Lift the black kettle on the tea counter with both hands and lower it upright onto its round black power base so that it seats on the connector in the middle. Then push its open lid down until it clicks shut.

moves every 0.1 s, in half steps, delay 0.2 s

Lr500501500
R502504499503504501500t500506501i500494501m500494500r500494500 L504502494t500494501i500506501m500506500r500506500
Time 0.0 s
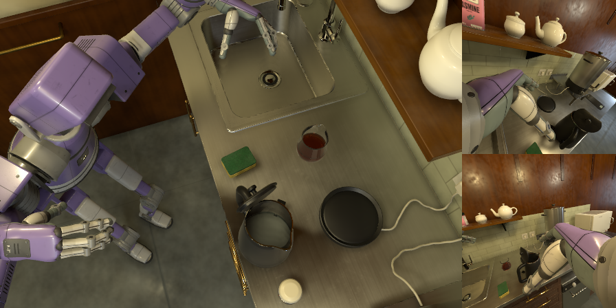C565 R428677299548567557587472461096t515488623i521606624m504606625r487607622e366717246 L504692402506561421400502494096t515512623i521394624m504394625r487393622e456727474

R505512497505510502500t500511501i500489501m500488500r500488500 L509506482500502500500t500489501i500511501m500512500r500512500
R511520491511516504500t500512501i500488501m500488500r500488500 L517510466498504501500t500488501i500512501m500512500r500512500
R518528481515522504500t500513500i500488500m500488500r500488500 L524514452498506501500t500487500i500512500m500512500r500512500
R525530473520526506500t500512500i500489500m500488500r500488500 L530518440498508501500t500488500i500511500m500512500r500512500
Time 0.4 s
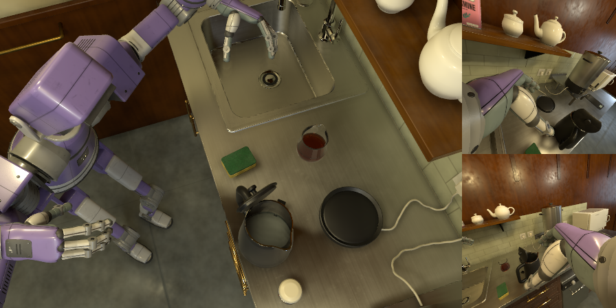C565 R429680298550566556585475453082t515498624i521595626m504596625r488596622e363718246 L506693398505560420400501495082t515502624i521405626m504405625r487404622e455725475

R527530468522528510500t500507500i500495500m500493500r500494500 L533522434498508501500t500488500i500511500m500512500r500512500
R531530468524528509500t500512500i500495500r500494500 L539524431496506502500t500488500i500511500m500512500r500512500
R533530472523530507500t500502500i500498500m500498500r500498500 L541524431496506502500t500499500i500501500m500501500r500505500
R537532481522530510500t500506500i500496500m500497500r500497500 L542524428496508500500t500489499i500506499m500503499r500504500
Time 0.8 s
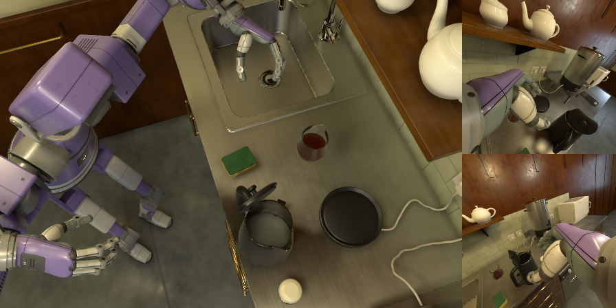C565 R435686292558559556575489434060t515510624i521585626m504585625r488585622e358721247 L513697385499560420400500501053t515487624i521420626m504419625r488419622e447703477

R541532490520530510500t501520497i500488499m500491499r500498500 L543524427496508500500t500499500i500503500m500503500r500503500
R543532502518530510500t500501500i500499500m500499500 L542522428496506502500t500497500i500505500m500505500
R543536513517532508500t500494500i500502500m500500501 L539522427496506502500i500501500m500501500r500502500
R546538523515534509500m500502500 L539522427496508500500t501484497i500508498m500503499
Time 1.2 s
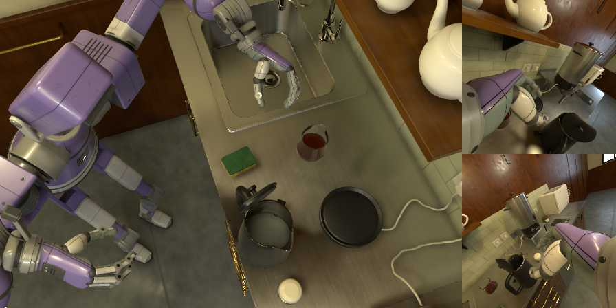C565 R443692289565556552561503420039t515524624i521577625m504580625r488582622e361721247 L521702371495558419400499506044t515482624i521424625m504423625r488424622e450690471

R549542535513536509500t500494500e585470507 L541522426496508500500t500498500i500501500m500502500
R550542545510536508500e580454511 L539522427496508502500t500492499i500505500m500504500
R549546554510536507500e588442523 L535522424496508502500t499507501i500497501m500500501
R548548561507536506500e598434536 L533522423498508501500
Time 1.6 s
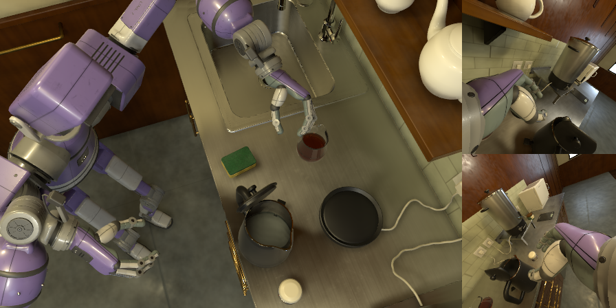C565 R453701294573556540538516409053t515513624i521581625m504581625r488582622e376717247 L529707356489557418401498512033t515475624i521428625m504426625r488425622e460682458

R550552565507536506500e601430548 L531526424498508501500
R552554571506538504500e604426562 L530526422496508500500
R552558571504538505500e603428580 L527530424496508500500
R552560571504538505500e599436595 L521534426496508502500
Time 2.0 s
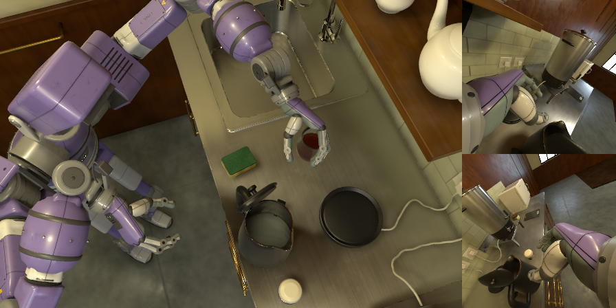C565 R466713309580557519508522403054t515512624i521581625m504581625r488582622e403699258 L536712337483555418402498519039t515480624i521426625m504425626r488425622e474684440

R554558574503538503500e595442610 L516532424496508500500
R553564572503538501500e586456619 L509546430496508502500
R554568574503538501500e576464632 L500552434496508502500
R554568570503536501500e562476630 L490554445497506499500
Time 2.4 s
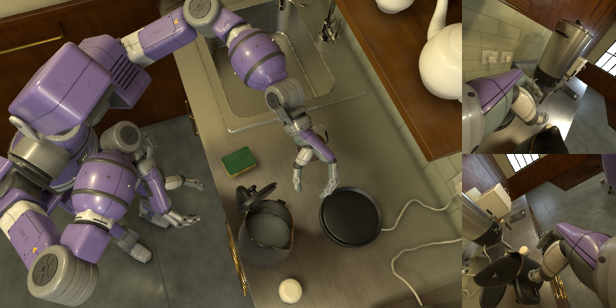C565 R477726324581558497479524405054t515512624i521581625m504581625r488582622e423687281 L539721321476553419403497526040t515480624i521426625m504425626r488425622e482691426

R556570564502536499500e561512624 L481558454497506497500
R551566553502534499500e557546599 L478554466
R545558541502526499500e547568569 L483544482497502499500
R531540525502518499500e532562540 L485528491497502499500
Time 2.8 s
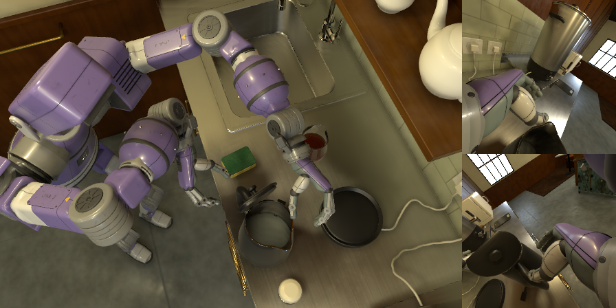C565 R488739335578558478457525413054t515512624i521581625m504581625r488582622e433686302 L537731312473552419405498530040t515480624i521426625m504425626r488425622e485696420

R517526514502510499500e516538521 L487520495
R507512506502504499500 L495506498
R503506501 L497504499
R501502502500500500500 L500502500
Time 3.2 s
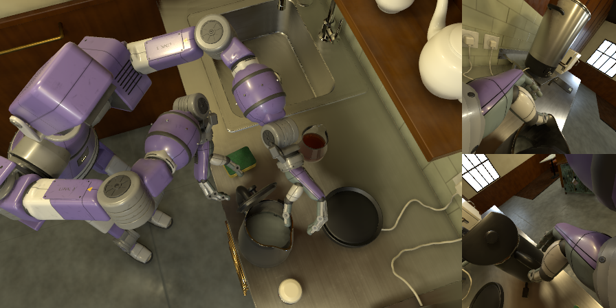C565 R494746340575558469447526419054t515512624i521581625m504581625r488582622e441698313 L534737310473551418405499531040t515480624i521426625m504425626r488425622e485698419

hold
R500500500
hold
hold
R500498500 L500498500
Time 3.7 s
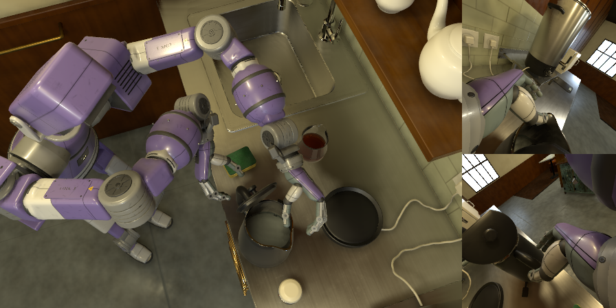C565 R494747340575558468446526420054t515512624i521581625m504581625r488582622e441698314 L534737310473551418405499531040t515480624i521426625m504425626r488425622e485698419

R500496500e500498500 L500496500e499502503
Re498500501 Le499506503
Re498502501 L498498501e499508503
Re497504499 Le497510503
Re496504500 Le497510503
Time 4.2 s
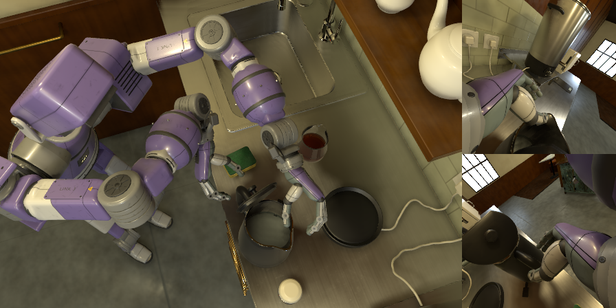C565 R494747340575558469446526420054t515512624i521581625m504581625r488582622e441699314 L534738310473551419405499531040t515480624i521426625m504425626r488425622e485700419

Re496508500 L500502500e499518503
Re494506501 Le497518503
Re492508502 Le496518502
R500500500e492508502 L500500500e496518502
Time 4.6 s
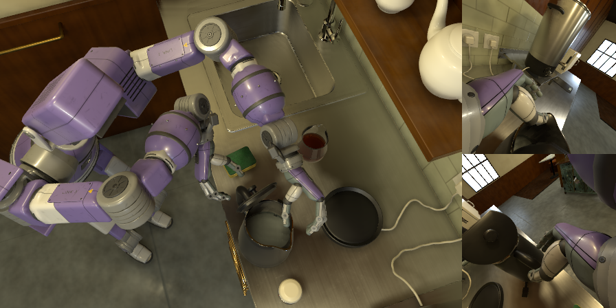C565 R494747340575558469446526420054t515512624i521581625m504581625r488582622e440699314 L534737310473551418405499531040t515480624i521426625m504425626r488425622e485702420

R500500500e495508503 Le498516501
Re496506502 L500500500e498512501
R500502500
hold
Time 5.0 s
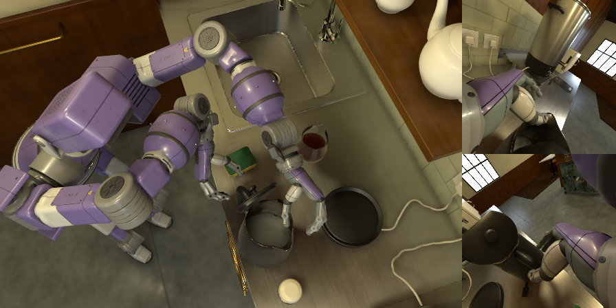C565 R494747340575558469446526420054t515512624i521581625m504581625r488582622e439701314 L534737310473551418405499531040t515480624i521426625m504425626r488425622e484706420

hold
hold
hold
hold
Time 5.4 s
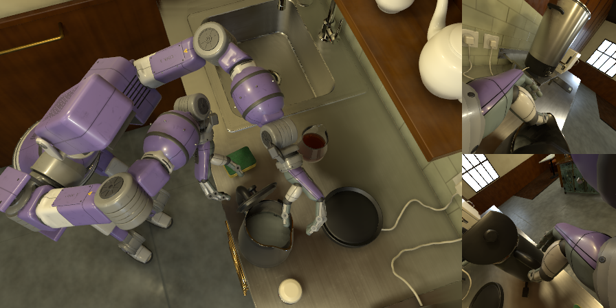C565 R494747340575558469446526420054t515512624i521581625m504581625r488582622e438702314 L534737310473551418405499531040t515480624i521426625m504425626r488425622e484706420

R510506498t500503500i500498500m500498500r500498500 L497510508496498502500t500498500i500502500m500503500r500502500
R518510496t500506500i500495500m500495500r500495500 L493518514494496505500t500495500i500505500m500506500r500505500
R522512494r500495500 L491524519494494507500i500505500r500505500
R523514492t500504500i500495500m500496500r500495500 L491528518494494505500t500496500i500505500m500506500r500505500
R523514492499500498500t500504500i500495500m500496500r500495500 L493532508495496504500t500497500i500505500m500506500r500505500
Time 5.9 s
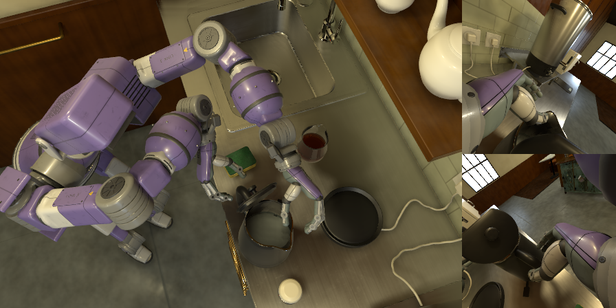C565 R496748339575558468446526420049t515515624i521579625m504579625r488580622e439703314 L533739311473549417405498530035t515479624i521428625m504428626r488427622e484707422

R519514493i500495500m500496500r500495500e508520498 L496532500t500497500i500505500m500506500r500505500
R516514492t500504500i500495500m500496500r500495500e510526493 L498528496t500496500i500505500m500506500r500505500
R513510494t500504500i500495500m500496500r500495500e509524491 L500522496t500496500i500505500m500506500r500505500
R507506497t500504500i500495500m500496500r500495500 L499512498t500496500i500505500m500506500r500505500
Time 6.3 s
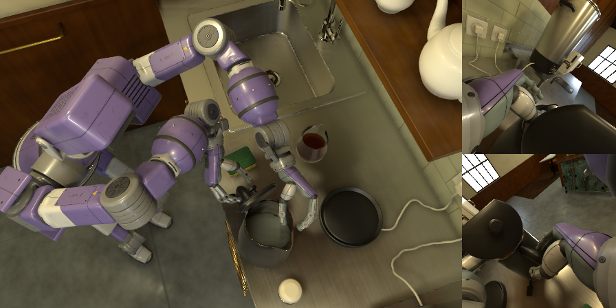C565 R501751338575558468446525419037t515520624i521572625m504573625r488573622e441707314 L531746313474545415404496527022t515474624i521435625m504437626r488434622e484707423

Rt500504500i500495500m500496500r500500499 Lt500496500i500505500m500506500r500505500
Rt500504500i500494500m500496500r500501500 Lt500496500i500506500m500506500r500505500
Rt500504500i500494500m500496500 Lt500496500i500506500m500504499r500505500
Rt500504500i500500499m500496500 Lt500496500i500506500m500501499r500505500
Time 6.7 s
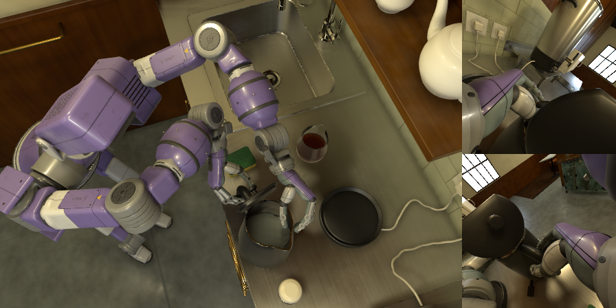C565 R502752337575558468446526420027t515525624i521566626m504568625r488570621e442709314 L531748313474545415404496527011t515469624i521442626m504444626r488441622e484707423

Rt499504500i500501499m500496500 Lt500495500i500505500r500505500
Rt499504500m500496500 L500500500t500495500r500505500
Rt500504500m500496500 Lt500493497i500506497m500505498r500506499
Rt500504500i500501500m500495500 Lt501479491i499514493m500509496r501504498
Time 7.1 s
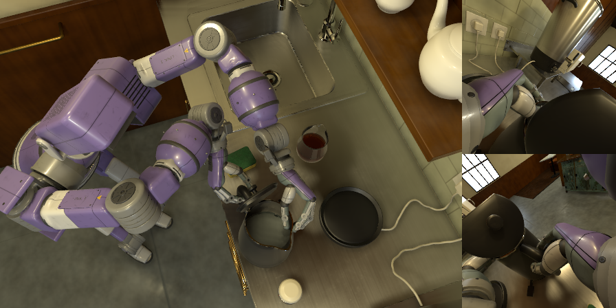C565 R502752337575558468446526420020t515530624i521566625m504563625r488571622e442709314 L531748313474545415404496527004t516465625i521447626m504444626r487446622e484707423

Rt500504500m500501500 Lt503468483i498520489m501512494r501507497
Rt500500499m500499500r500499500 Lt503467482i497521489m501511494r501507497
Rt501513495i500492498m500495498r500497499 Lm501511494r501506497
Rt503524490i500485496m500490496r500496499 Lr501507497
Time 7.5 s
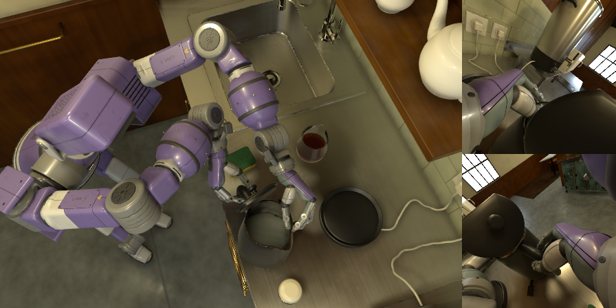C565 R502752337575558468446526420016t515533625i521567625m504561626r488571622e442709314 L531748312475546415404496527000t516462623i522450625m504447625r488448622e484707423

R500496500t503525490i500485495r500496499 L501498502
R500492500r500496499 L503494501r501506497
R500486500t503524490i499486495r500495499 L501486502
R498480501t503527488i499484495m501491496 L501478502
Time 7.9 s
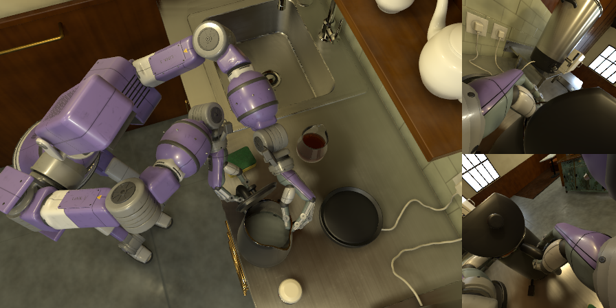C565 R502752337575558468446525420009t515537623i521563625m504559625r488570621e442709314 L531748313475546415404496526000t516462623i521450625m504447624r487449622e484706422

R496472502t504530485i500482493m501490495r500494499 L498468501
R496470500t504531484i500481492 L498462501
R496472500i500480492m500490495 L498464501
R497478499r501493498 L499468503
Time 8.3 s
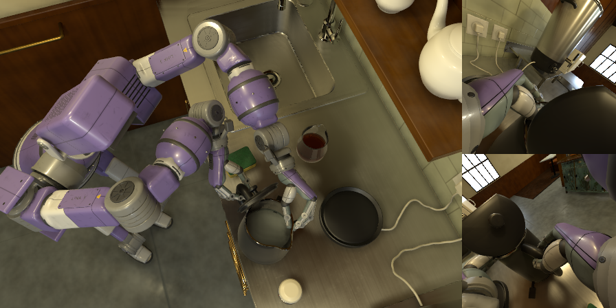C565 R503749337575558468446525420007t515538623i520563625m505558624r487569621e441707314 L532746313475547415404496526000t515462623i521450625m504448624r487449621e483705422

R496484502 L501474502
R496490500
L498488501t504467483m501509495
L498488501
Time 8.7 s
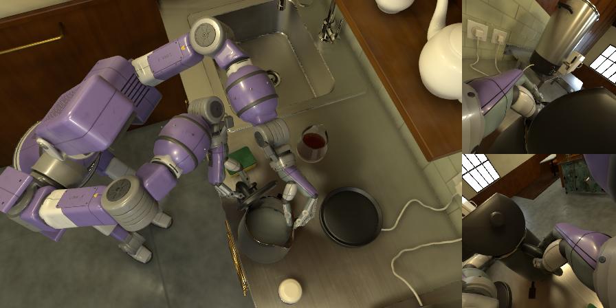C565 R503745337575558468446525420005t516539622i519562624m504556624r488569621e440705314 L532741313475547415403496526000t515462623i521450625m504448624r487449621e482703423

hold
Rt503529486m500492496
R498494501 L501488502
R510492502500496500500 L516484506495498503500
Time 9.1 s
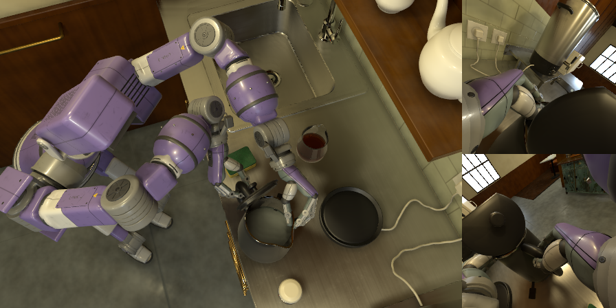C565 R503745337575558468446525420004t516540622i519562624m504556624r488569621e440705314 L532741313475547415403496526000t515462623i521450625m506448624r487449621e482703423

R525488502499492498500 L534480511494494501500
R540486501499486498500 L554476517494490501500m499509496r502507497
R551484501499482498500 L565476521494486501500
R557484500499478498500e504510498 L573476526494482501500
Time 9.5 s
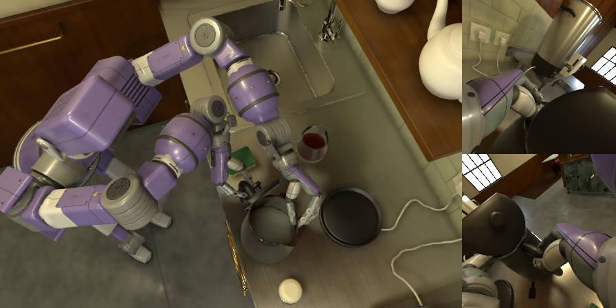C565 R506744337576558470448525418004t516540622i519562624m504556624r488569621e440705315 L535740314478546414403496523000t515462623i521450625m506448624r487449621e482703422

R557486500497476499500e506518495 L574476527494480501500
R556488498497474499500e507518490 L572482531496476502500
R554488497499472498500e508520483 L570482532496474502500
R548490495501472497500e505516478 L561484531496476500500e504506489
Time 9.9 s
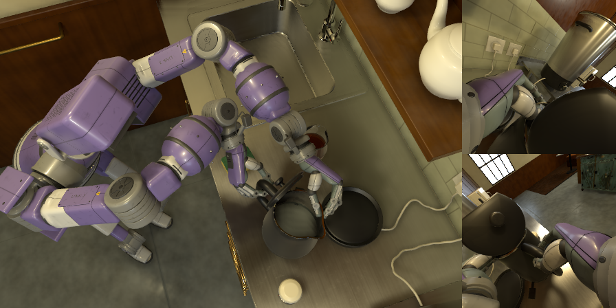C565 R520741337580558482463523410004t516540622i519562624m504556624r488569621e442709316 L553737319493545411400497507000t515462623i521450625m504448625r488449621e483703418

R544494495499472498500t502528486 L556490531496476500500e511520499
R543496493499472498500e502512475 L554492532496474502500e513526505
R549496491499468498500e505524467 L556492536496470500500e515530504
R551498487499464498500e502526466 L556496540496466500500e514528502
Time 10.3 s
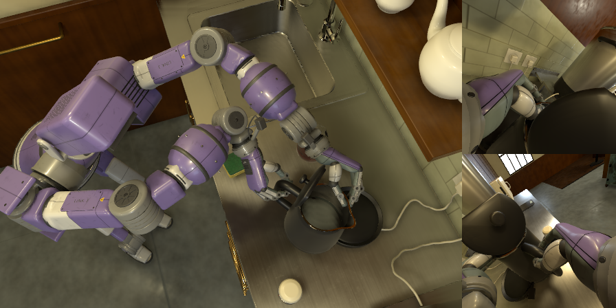C565 R532740337582557498482523404004t516540622i519562624m504556624r488569621e443712313 L567736326511544411401498487000t514462623i521451625m504448624r488449621e484704415

R551500487499462498500 L555498543496466500500e513530500
R550500488501462497500 L549498539496466500500e514530496
R546502485502466499500 L544500537496468502500e516532491
R542502485500470500500 L537500532496472502500e512532492
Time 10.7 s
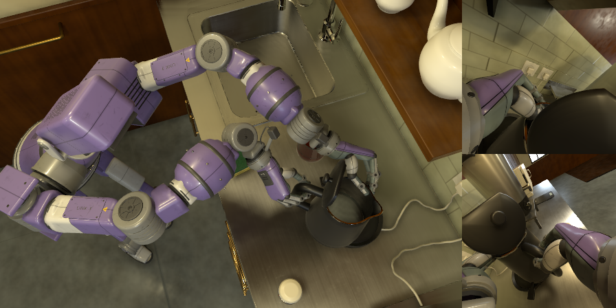C565 R543741336580557519507522403004t516540622i519562624m504556624r488569621e444717307 L581736334534543416408498462000t514462623i521451625m504448624r488449621e487710414

R532500488499474498500 L528500527496478500500e511530495
R523498492501480497500 L518498520496484500500e510528498
R514496491501486497500t501527487r500493498 L511496515498490501500t507467483m501507496r501507496e506522499
R506496495 L505496511498496501500
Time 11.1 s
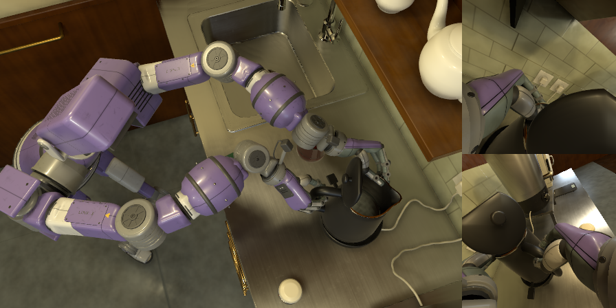C565 R552743334575557533525522406004t516540622i519562624m504556624r488569621e444720306 L589737339549543424417498445000t514462623i521451624m504448625r488449621e488715412

R501496497500496500500
hold
hold
hold
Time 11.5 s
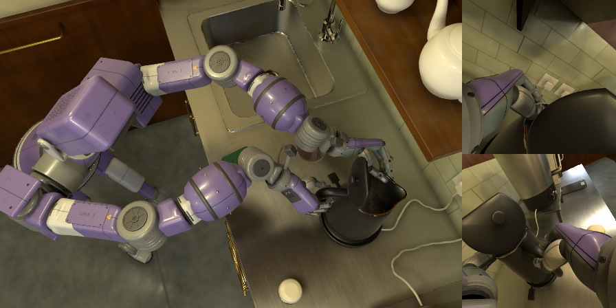C565 R554743334573557538531522408004t516540622i519561624m504556624r488569621e444721306 L591738341554543427420498440000t515462623i521451625m504448624r488449621e489718411

R501506493 L501502497e505516502
R505516491 L505512496e511534499
R503518492 L504518498e510530502
R498516496 L499514503e505514506
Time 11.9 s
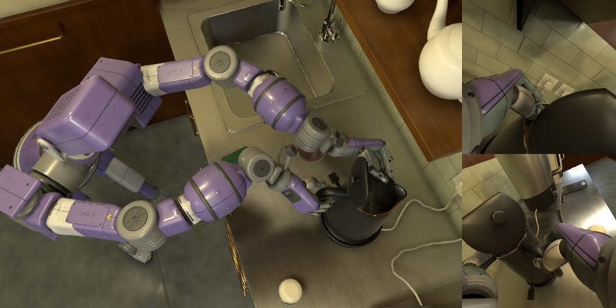C565 R554743334573557538531522408004t516540622i519561624m504556624r488569621e445722306 L591738341554543427420498440000t515462623i521451625m504448624r488449621e490719411

R493512499 L495508504e501506511
R491510500t500527487m500494497 L494508505e501502511
R493504499 L495504504e499502512
hold
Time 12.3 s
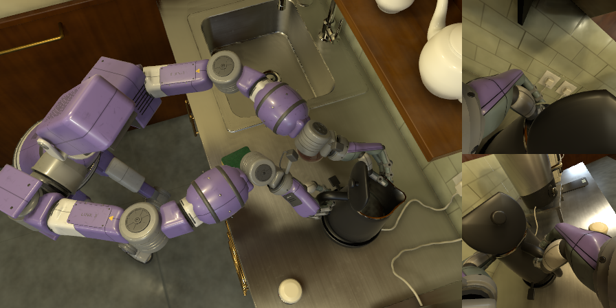C565 R555748333573557538531522408004t516540622i519561624m504556624r488569621e445724305 L592743340554543427420498440000t515462623i521451624m504448624r488449621e491723411

hold
hold
Rt499514494i501491497m500497498r500497499 L498500501t504482493i499510495m500504498r500503499
Rt500499500i500499500m500499500r500499500 Lt500499500i500501500m500501500r500501500
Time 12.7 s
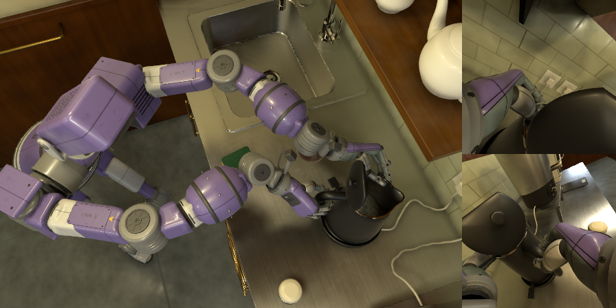C565 R555749333573557538531522408004t515540622i519561624m504556624r488569621e445724305 L591743341554542427420498440000t515462623i521451625m504448624r488449621e491723412

Ri500501500m500501500r500501500 Lt500501500i500499500m500499500r500499500
Rt500499500i500502500m500502500r500502500 L500500500t500501500i500498500m500498500r500498500
Ri500502500m500503500r500503500 Lt500501500i500498500m500497500r500497500
R499500498t500499500i500502500m500503500r500503500 Lt501501499i500497500m500497500r500497500
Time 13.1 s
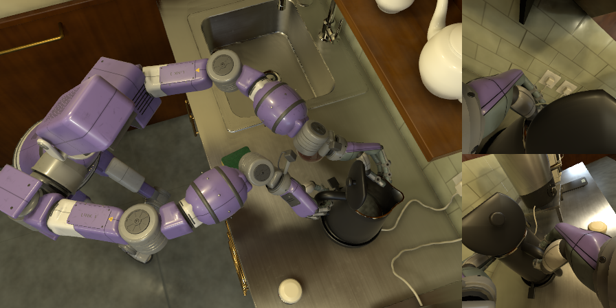C565 R554749333573557538531522408008t515537623i519562624m504556624r488569621e445724305 L591743341553542427420497440001t514465624i522450625m504447625r488449621e491723412

Rt500489500i501510500m500511500r500508500 L500502500500500500500t501508500i500487500m500490500r500488500
Rt500479501i502519501m500516501r500513500 Lt501513500i500484500m500487500r500488500
Rt500478501i502520501m500517501r500515501 Lt500511501m500489501r500490501
Rt500487501i501510501m500512501r500509500 Lt500503501r500494501
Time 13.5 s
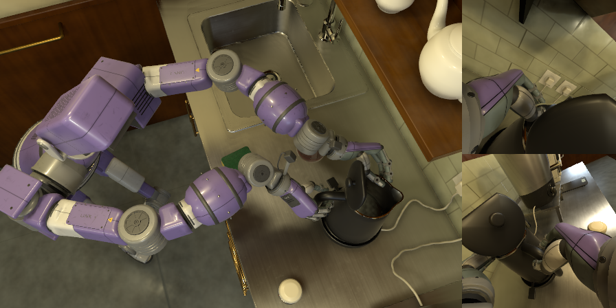C565 R554749333573556538531522408022t515530623i519570624m504565624r488576621e445724304 L591743341553542426420497440014t515470623i522442625m504440624r488440621e491723412

Ri500501500m500506500r500502500 Lt500498501i499498501
Ri500496500r500498500
Ri500496500r500496500 Lt500498500
Rr500496500
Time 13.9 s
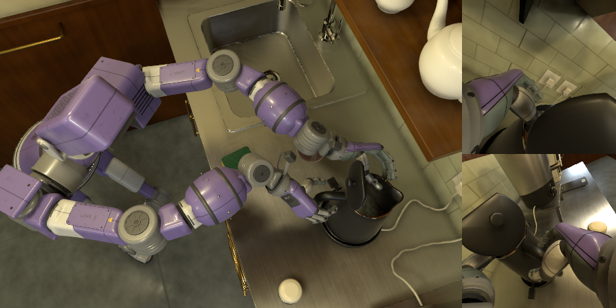C565 R554749333573557538531522408053t515513624i521584626m504580625r488587621e445724304 L591743341553542426420497441030t515477624i521432625m504432625r488432622e491724412

Rr500496500
Rr500497500 L500498500
L497488503
L493470510
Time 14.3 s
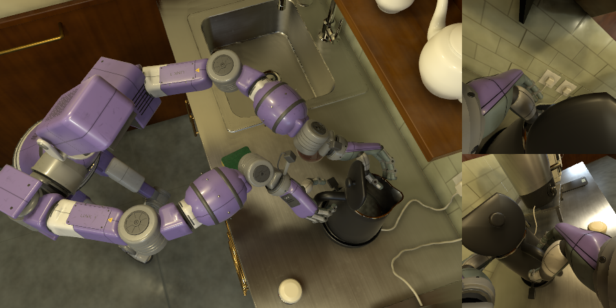C565 R554749333573557538531522408052t515513625i521580626m504580625r488583621e445724304 L591743341553542426420497441028t515475624i521432626m504432625r488432622e491724412

L489458525500502500500
L484450542503504501500
L470452560506504504500
L451454566506506504500
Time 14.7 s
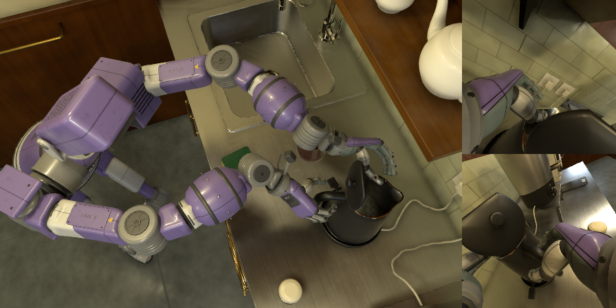C565 R554749333573557539531522408052t515513625i521580626m504580625r488581621e445724304 L590738343553542426419497441028t515475624i521432626m504432625r488432622e490721415

R494494496 L430458554508506503500
R483486492 L415458530508506503500
R474480486 L408458501508504503500
R470478483 L412458472509502505500
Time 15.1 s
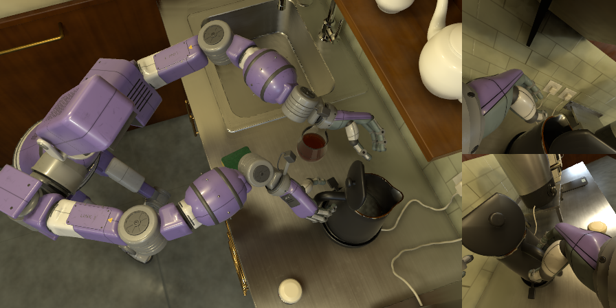C565 R554748333573557538531522408052t515513625i521580626m504580625r488581621e444724304 L580728356549546426417498444028t515475624i521432626m504432625r488432622e485715431

R467474482 L425460447509502505500
R462470480 L438464423509504505500e502464453
R459468477 L463472416509504505500e507468435
R459466477 L494482421509504505500e510478427
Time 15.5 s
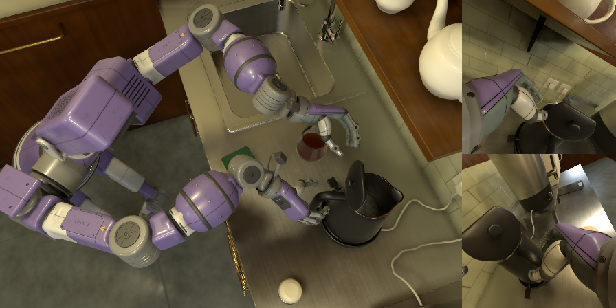C565 R548743330573556538531522408052t515513625i521580626m504580625r488581621e441720296 L562719352547552428416499445028t515475624i521432626m504432625r488432622e480708436

R465474481 L527494444506506504500
R476482487 L554504475503510501500
R485488491 L571512496500514500500
L574520503500516500500
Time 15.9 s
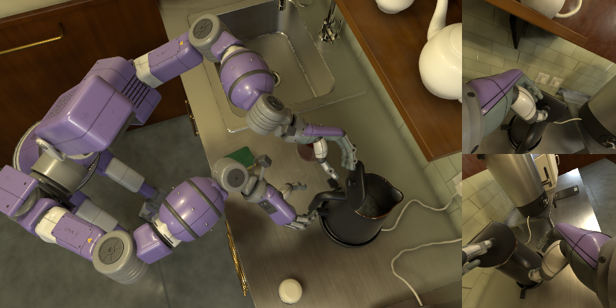C565 R539737325573556538531522408052t515513625i521580626m504580625r488581621e436716287 L559715336542558430415500448028t515475624i521432626m504432625r488432622e483704422

L569530501499518498500
L563540502499520498500
L554546503497518499500
L542550505497516499500
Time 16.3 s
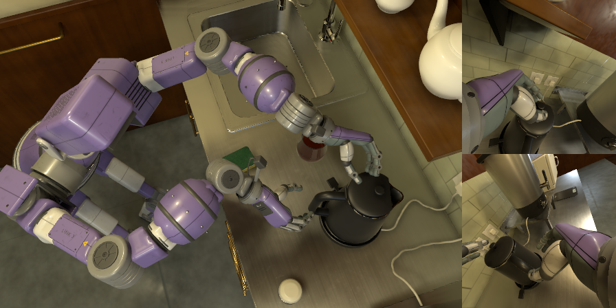C565 R537735324573557538531522408052t515513625i521580626m504580625r488581621e434715285 L573720335534558426409500458028t515475624i521432626m504432625r488432622e486709415

L528546503499512498500
L516536501
L506528499500502500500
L502532499
